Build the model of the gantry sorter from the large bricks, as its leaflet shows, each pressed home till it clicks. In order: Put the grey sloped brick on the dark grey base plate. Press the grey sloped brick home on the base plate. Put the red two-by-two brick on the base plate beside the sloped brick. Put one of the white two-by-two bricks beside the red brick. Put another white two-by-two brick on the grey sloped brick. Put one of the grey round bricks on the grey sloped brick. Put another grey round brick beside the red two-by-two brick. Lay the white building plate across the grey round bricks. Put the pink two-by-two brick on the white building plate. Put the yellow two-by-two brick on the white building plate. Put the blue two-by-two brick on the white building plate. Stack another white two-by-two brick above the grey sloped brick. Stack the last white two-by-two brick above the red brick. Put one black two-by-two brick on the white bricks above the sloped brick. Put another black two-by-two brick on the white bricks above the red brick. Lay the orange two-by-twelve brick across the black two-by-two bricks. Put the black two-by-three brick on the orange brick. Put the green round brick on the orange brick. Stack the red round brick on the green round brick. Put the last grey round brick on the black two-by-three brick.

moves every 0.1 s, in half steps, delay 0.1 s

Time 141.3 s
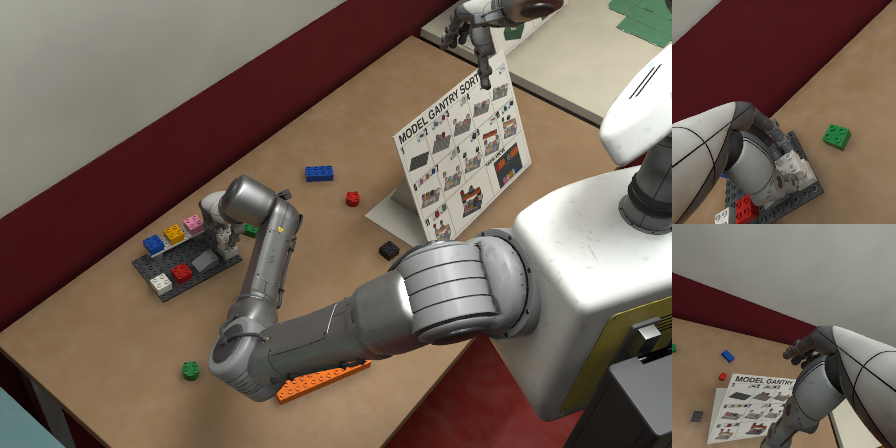C547 R572701536500600500462500593104t509490633i525612635m507613635r489613631e664661538 L466810526501600500563500422025t515470634i526429635m506429635r489454560e489758417

L503502498502500499500t503460482
L503512498t503460482
L502516499502498499500t503460482
L502512499t503460482
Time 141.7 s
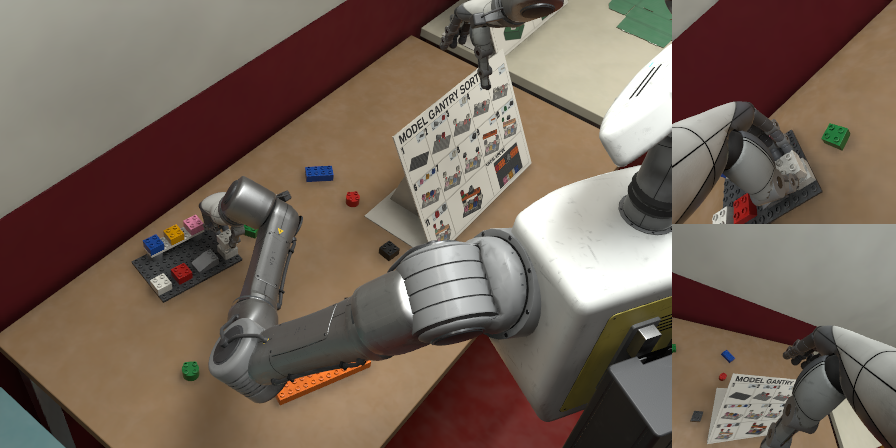C547 R572701536500600500462500593104t509490633i525612635m507613635r489613631e664661538 L466812526501600501563500423025t515470634i526429635m506429635r489454560e490759417

L503506500t503460482
L504502502t503460482
L501500502t503460482
L498500497t503460482
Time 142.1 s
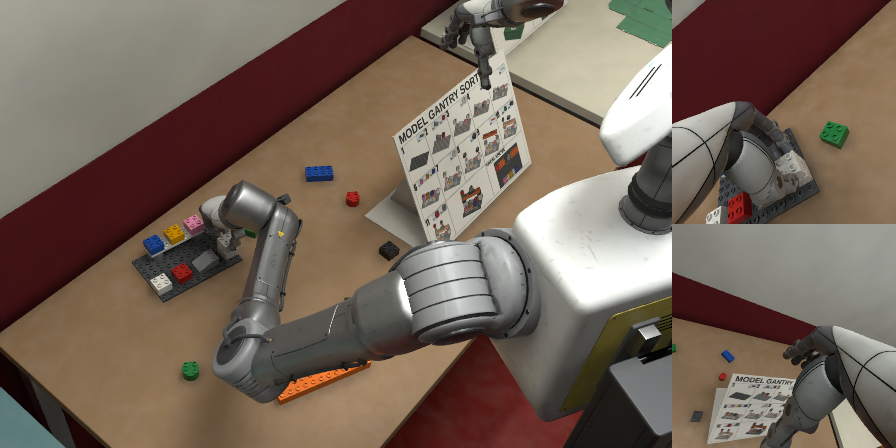C547 R572701536500600500462500593104t509490633i525612635m507613635r489613631e664661538 L467814527502600501564500423025t515470634i526429635m506429635r489454560e490759418

L498500494t503460482
L501500492t502460482
L505500494t502460482
L508500497t502460482
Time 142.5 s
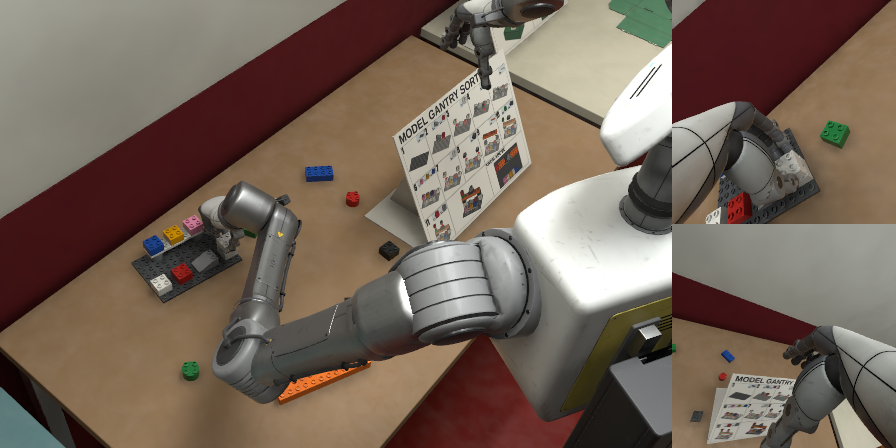C547 R572701536500600500462500593104t509490633i525612635m507613635r489613631e664661538 L466814526501600501564500423025t515470634i526429635m506429635r489454560e490759417

L506502501t502460482
Lt502460482
L501504502t502460482
L500510500t502460482
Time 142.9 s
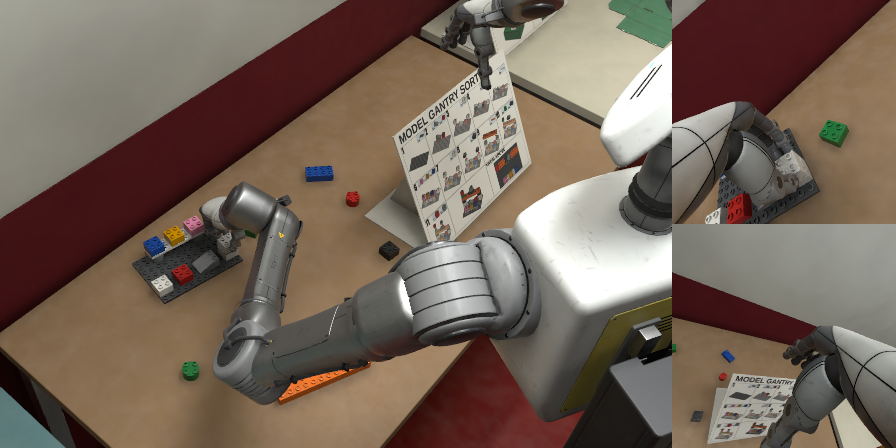C547 R572701536500600500462500593104t509490633i525612635m507613635r489613631e664661538 L467814526501600501564500423025t515470634i526429635m506429635r489454560e490759417

L502514499t502460482m500519492
L502516499t502459482
L502514499t502459482
Lt502459482
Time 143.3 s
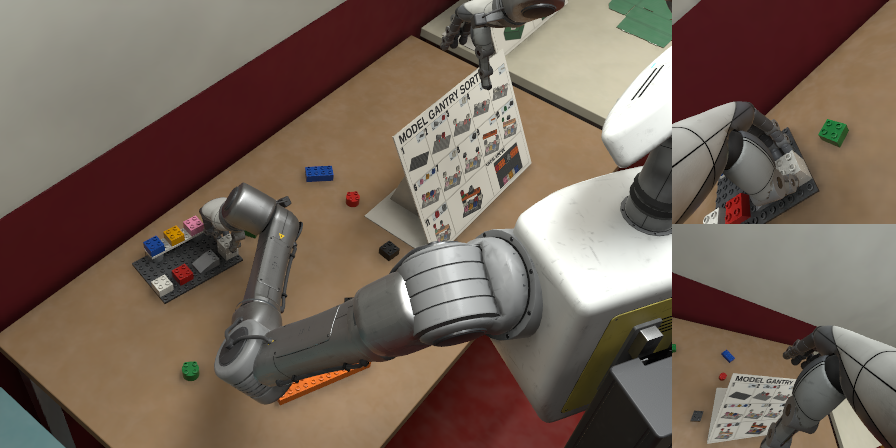C547 R572701536500600500462500593104t509490633i525612635m507613635r489613631e664661539 L466815526501600501564500423025t515471634i526430635m507430634r489454560e491759418

Lt502459482
Lt502459482
Lt502459482
L502510496499500498500t500478493i498511497m500510497
L503502498t500499500i500501500m500501500
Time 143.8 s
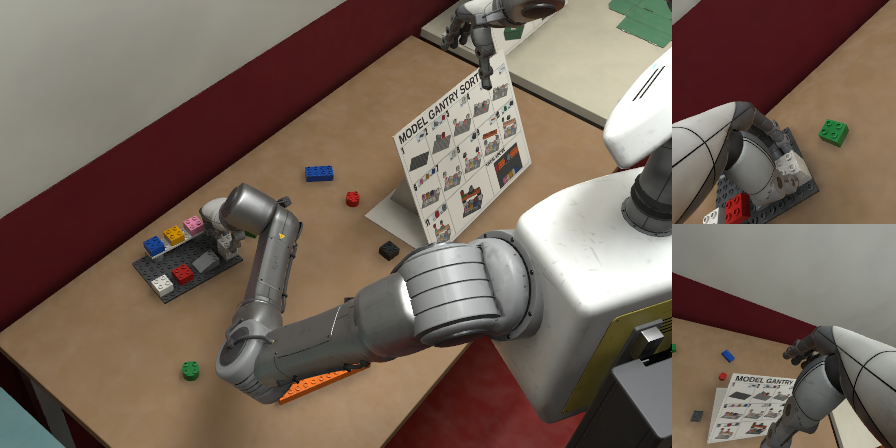C547 R572701536500600500462500593104t509490633i525612635m507613635r489613631e664661539 L466815526501600501564500423025t515471634i525429635m507429635r489454560e491759418

L502498499t500501500i500499500m499500500
L503498498m500499500
L502496496t500499500i500499500
L502494496t500500499i500499500m500499500
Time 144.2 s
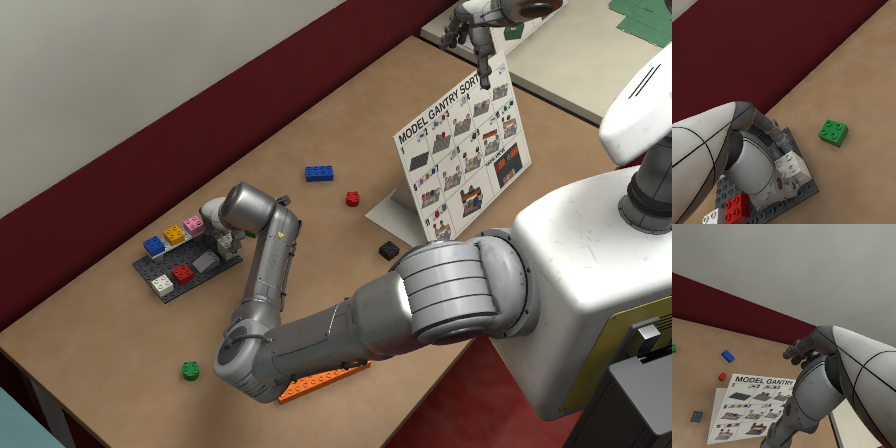C547 R572701536500600500462500593104t509490633i525612635m507613635r489613631e664661539 L467815526502600501564499423030t515474634i526428635m507428635r489454560e491759418

L503490498t499504500i500495500m500495500
L502484499t499508500i500491500m500490500r500502505
L508476497500502500500t499506500m500492500r500503507
L523464494500504500500i500497500m500497500r500502507
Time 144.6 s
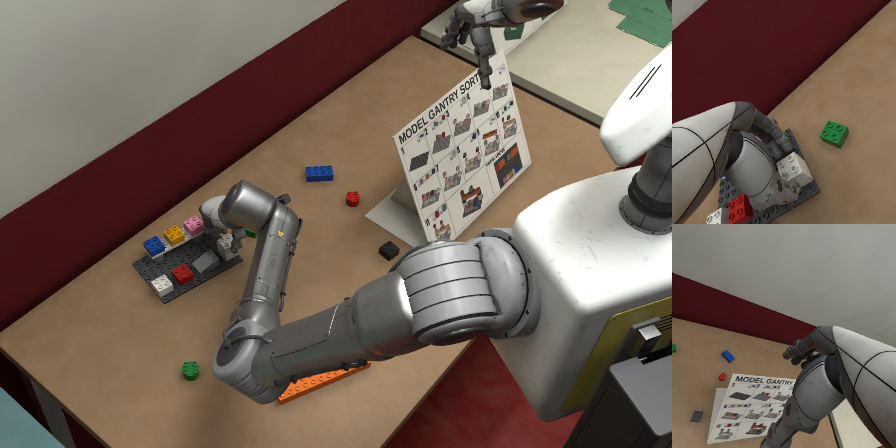C547 R572701536500600500462500593104t509490633i525612635m507613635r489613631e664661538 L467812526502600501563499423045t514480634i526419635m507419635r489456565e490759417

L548462488500510500500r500500505
L576466482500516500500t500499500r500500504e496502483
L594474480498520501500
L601482477498522501500
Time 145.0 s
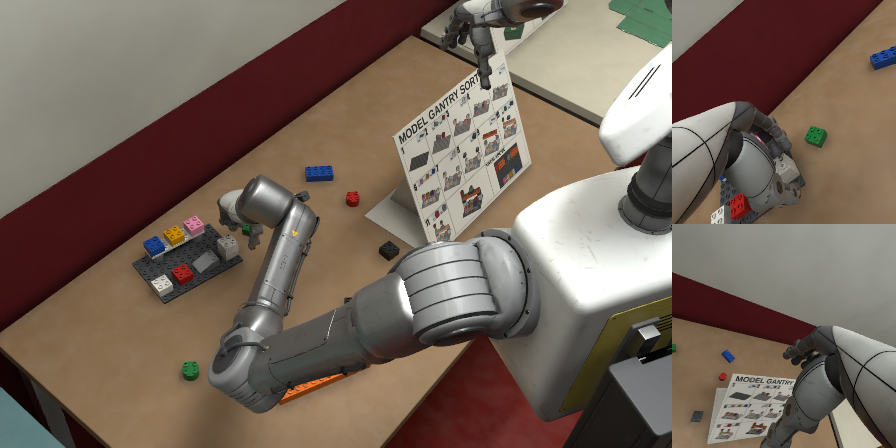C547 R572701536500600500462500593104t509490633i525612635m507613635r489613631e664661538 L481805523501600501555500416045t514480634i526419635m507419635r489457571e489760412

L602488478500524500500
L604492477499524498500
L604494477499524498500
L603496475499522498500e515510497
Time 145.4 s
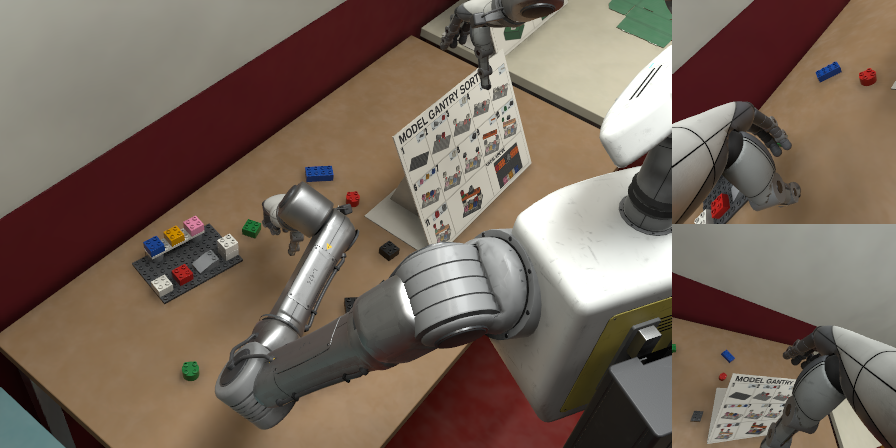C547 R572701536500600500462500593104t509490633i525612635m507613635r489613631e664661538 L500803519501600501542500409044t514480634i526419635m507419635r489457571e492762409

L603498475500522500500
L601498477500524500500
L604498477497524500500
L604498477497524500500
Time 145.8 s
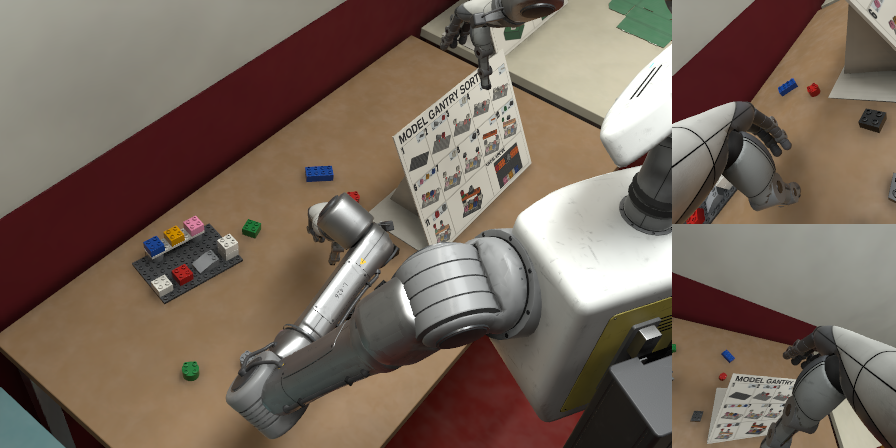C547 R572701536500600500462500593104t509490633i525612635m507613635r489613631e664661538 L525803513500600500523500403044t514480634i526419635m507419635r489457571e498766407

L601500477500522500500
L603502475500522500500
L603502475499524498500e525512514
L601504477499524498500e524512517
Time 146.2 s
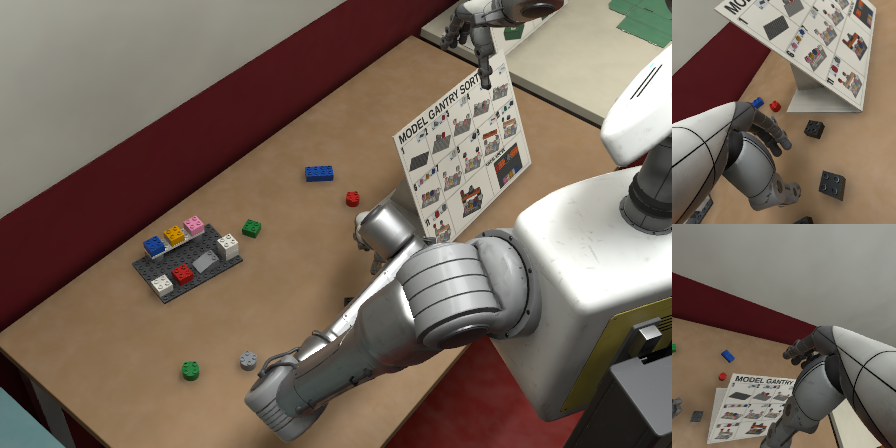C547 R572701536500600500462500593104t509490633i525612635m507613635r489613631e664661539 L547803508500600500506500400044t514480634i526419635m507419635r489457571e504770409

L601504477500522500500e532514517
L601506477500522500500
L600510475499522498500
L599514476499522498500
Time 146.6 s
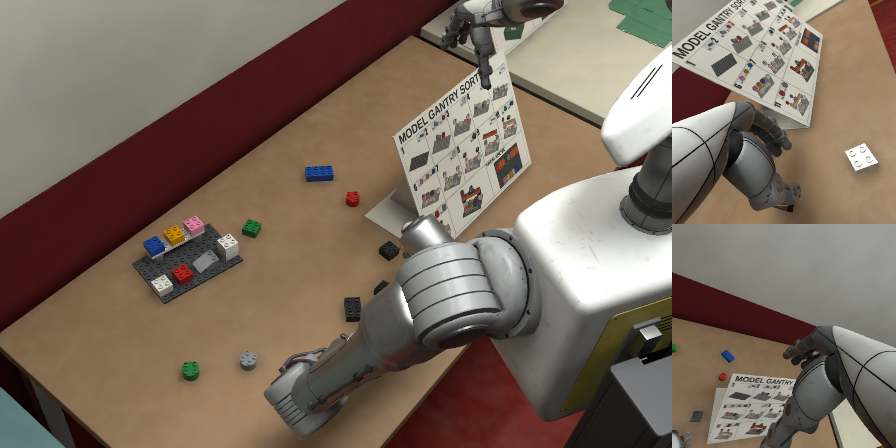C547 R572701536500600500462500593104t509490633i525612635m507613635r489613631e664661538 L569805503500600500490500401044t514480634i526419635m507419635r489457571e512774412

L588518479500520500500
L573524482500518500500
L550528487499512498500
L524524493
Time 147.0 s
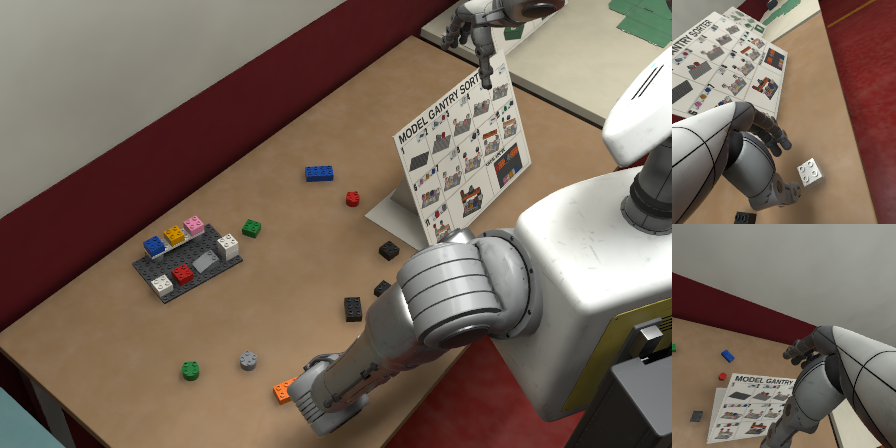C547 R572701536500600500462500593104t509490633i525612635m507613635r489613631e664661539 L585810500499600499477499403044t514480634i526419635m507419635r489457571e520776414

L508514494502502499500e497500500
L500506497
hold
hold
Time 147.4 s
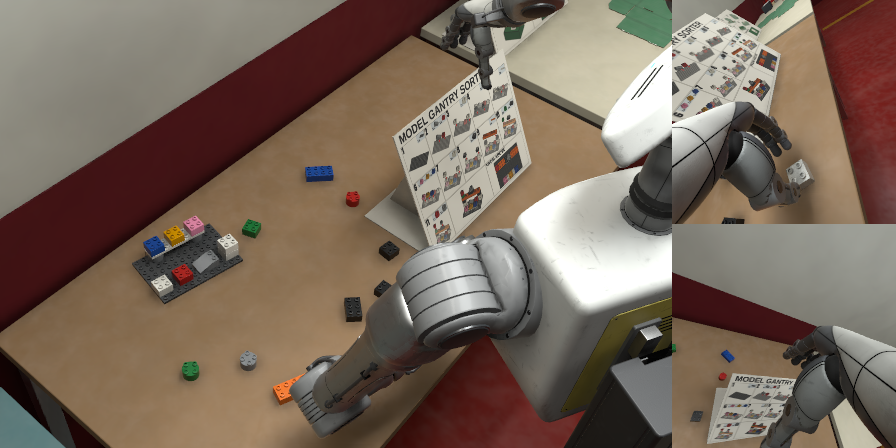C547 R572701536500600500462500593104t509490633i525612635m507613635r489613631e664661538 L586812500499600500476500403044t514480634i526419635m507419635r489457571e520776413

L500498497
hold
hold
L499500496
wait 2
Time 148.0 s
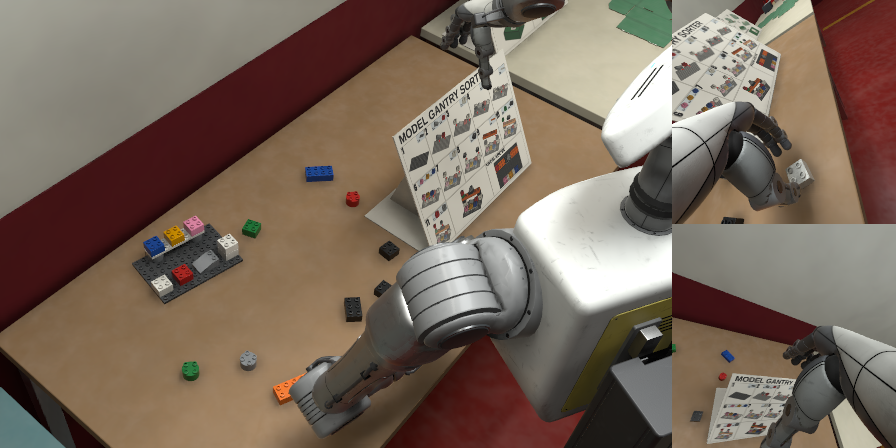C547 R572701536500600500462500593104t509490633i525612635m507613635r489613631e664661538 L586812499500600500476500403044t514480634i526419635m507419635r489457571e519776413

L499498498
hold
L499502498t500499500i500501500m500501500
L499520498t501496500i500505500m500504500
L496538498500498500500m500504500
L497540500t501496500i500505500m500504500
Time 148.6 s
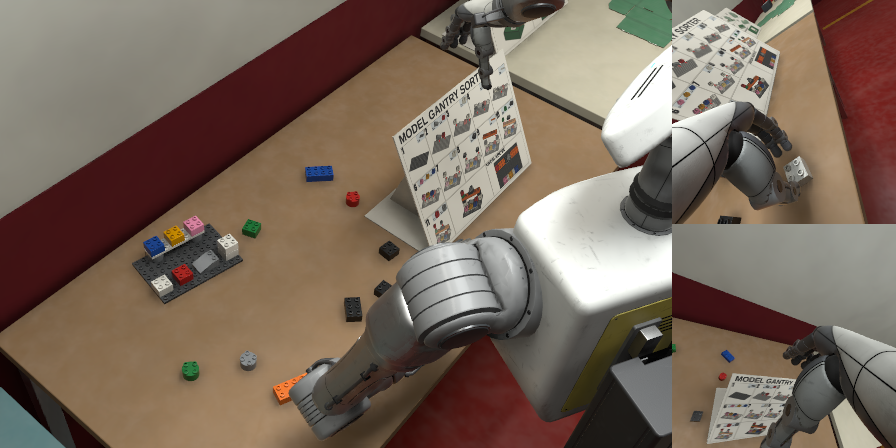C547 R572701536500600500462500593104t509490633i525612635m507613635r489613631e664661538 L586817500500600500477500403038t514477634i526423635m507422635r489457571e520776412

L499530498i500505500m500504500
L500516497t500497500i500505500m500504500
Lt500497500i500505500m500504500
Lt500497500i500505500m500504500
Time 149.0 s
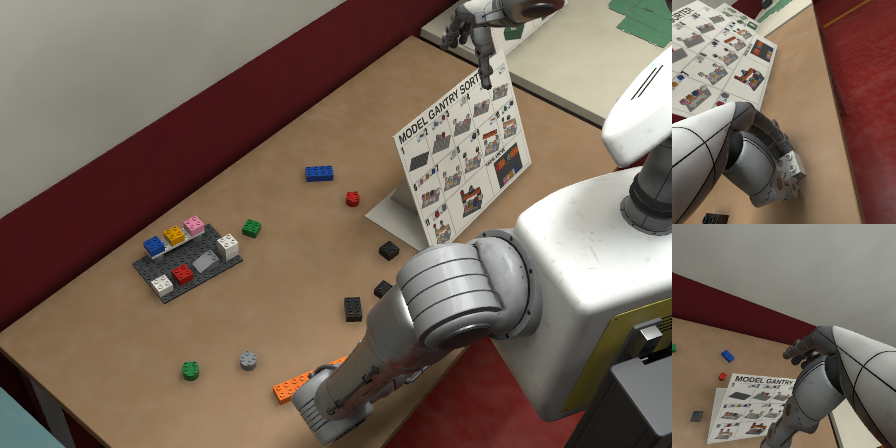C547 R572701536500600500462500593104t509490633i525612635m507613635r489613631e664661538 L585821500500600500477500403030t515474634i526428635m507427635r489457571e520777410

Lt500502500i500499500m500505500
Lt500492499i499504499m500503499
Lt502475493i498511496m500509496r500499497
Lt505460485i497519494m499515493r500500497
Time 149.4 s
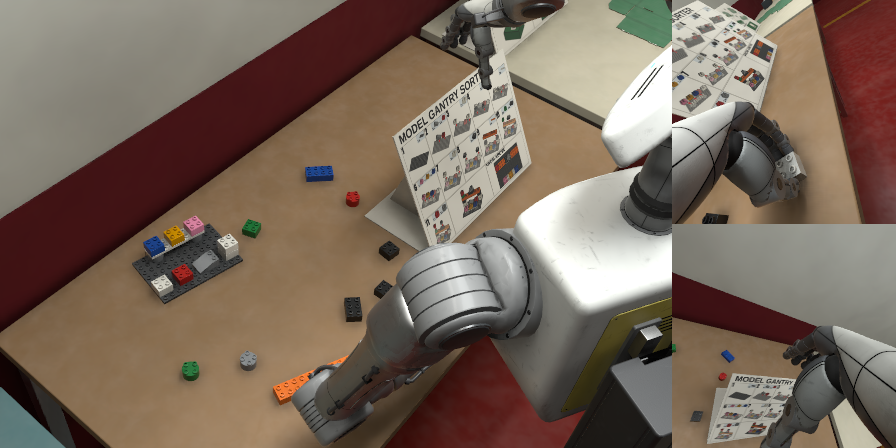C547 R572701536500600500462500593104t509490633i525612635m507613635r489613631e664661538 L585821500500600500477500403027t515473634i525430635m507429635r489456570e520777410

Lt505459482i497521492m499518491r500500497
Lt505459482i497523492m499520491r500500497
Lt505460483r500500497
L499494498t504460482r500500497
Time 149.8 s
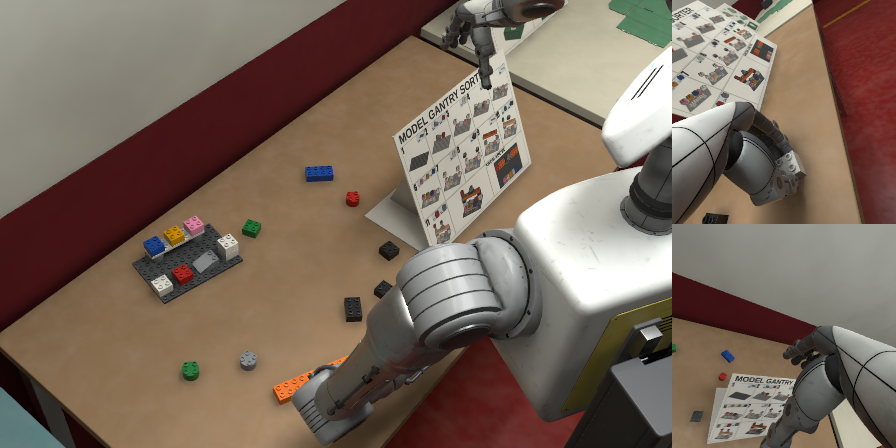C547 R572701536500600500462500593104t509490633i525612635m507613635r489613631e664661538 L585821500500600500477500403025t515471634i525430636m507429635r489456566e520777410

L493476497t504460482r500499497
L482454498500496500500t504459482r500499497
L454440498500490500500t504460482r500499497e468488503
L426440499500486500500t504460482r500499498
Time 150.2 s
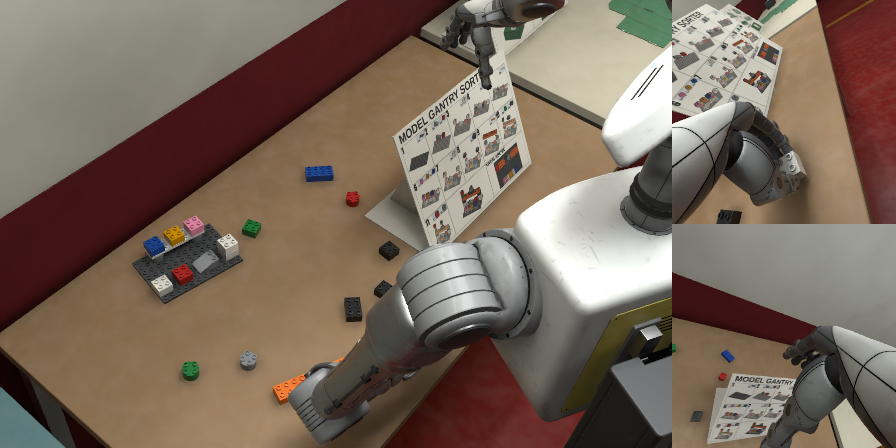C547 R572701536500600500462500593104t509490633i525612635m507613635r489613631e664661538 L580813500500600500481500402025t515471634i525430636m507429635r489455562e517776410

L406452499500484500500t504460482
L397464497500482500500t504460482r500499499
L393474498500480500500t504460482
L394482500500480500500t504460482e447474474
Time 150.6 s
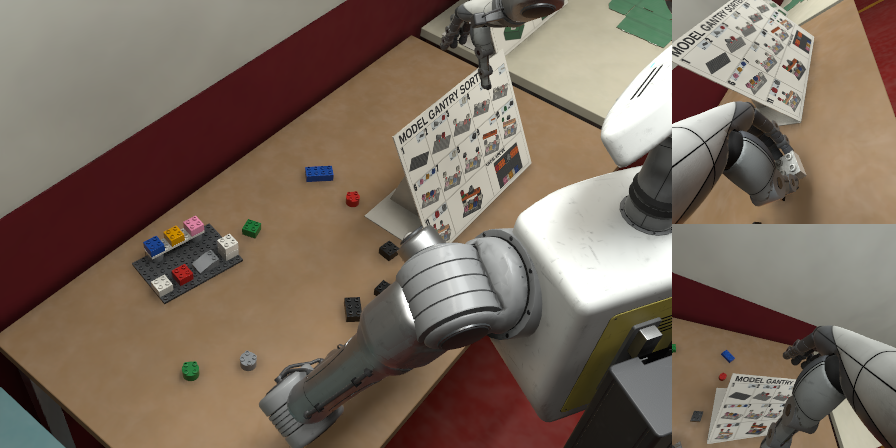C547 R572701536500600500462500593104t509490633i525612635m507613635r489613631e664661538 L559804500501600500494500400025t515471634i525430636m507429635r489454561e506771404

L394486500501480502500t504460482i498523491e448472476
L394488500500480503500t504460482
L393490498498480501500t504460482
L393492498500480500500t504460482
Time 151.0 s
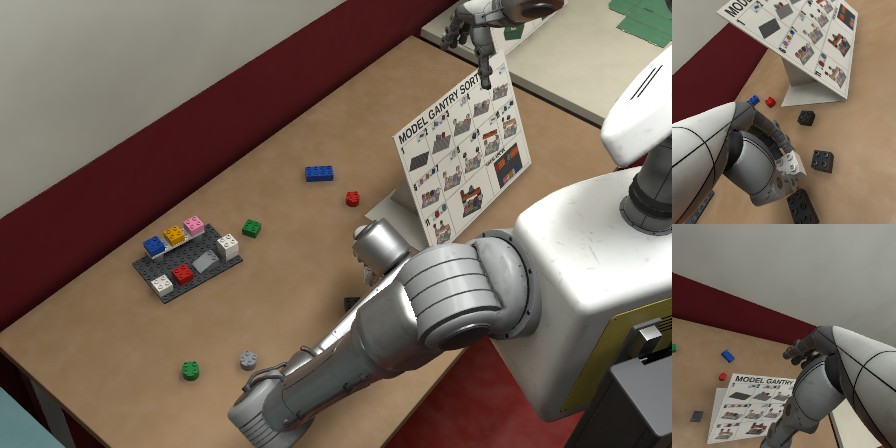C547 R572701536500600500462500593104t509490633i525612635m507613635r489613631e664661538 L535802500501600500509500400025t515471634i527430635m507429635r489454560e495766398

L393494498501480502500t504460482
L393494498501480502500t504460482e462470478
L394496500501480502500t504460482e464470481
L394496500501480502500t504460482e470472482
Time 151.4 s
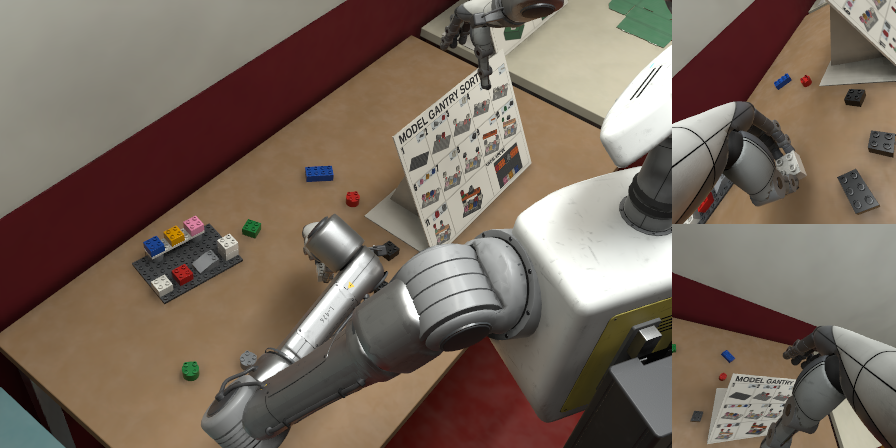C547 R572701536500600500462500593104t509490633i525612635m507613635r489613631e664661538 L514801500501600500522500402025t515471634i527431635m507429635r489454560e489761393

L393498498501480502500t504460482e472474485
L393498498501480502500t504460482
L393498498501478502500t504460482
L394498500501478502500t504460482
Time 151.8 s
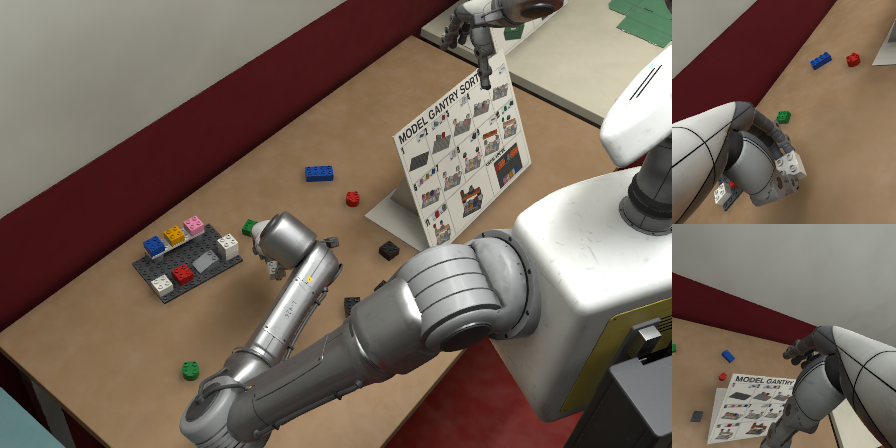C547 R572701536500600500462500593104t509490633i525612635m507613635r489613631e664661538 L487801500501600501538500408025t515471634i527431635m507429635r489454560e481754388

L394500500501480502500t504460482
L394502500501480502500t504460482
L396504499501480502500t504460482
L394506500500480503500t504460482e483482517
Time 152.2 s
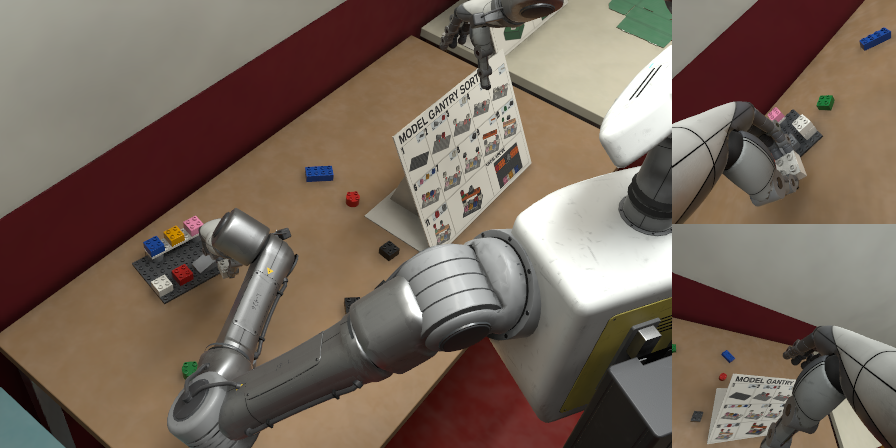C547 R572701536500600500462500593104t509490633i525612635m507613635r489613631e664661538 L463802500501600501552500415025t515471634i527431635m507429635r489454560e478750388

L397508500500480503500t504460482
L398512499501480502500t504460482
L416518499501484502500t504460482
L436524499501488502500t504460482
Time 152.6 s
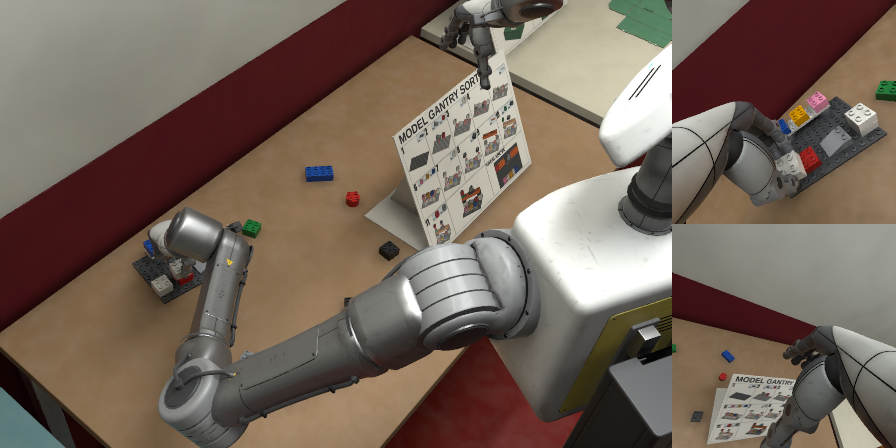C547 R571701536500600500462500593104t509490633i525612635m507613635r489613631e664661538 L442806500501600501563500422025t515471634i527431635m507429635r489454560e475747393

L463522500501492502500t504460482
L486520498t504460482
L499510498t504460482
Lt504460482
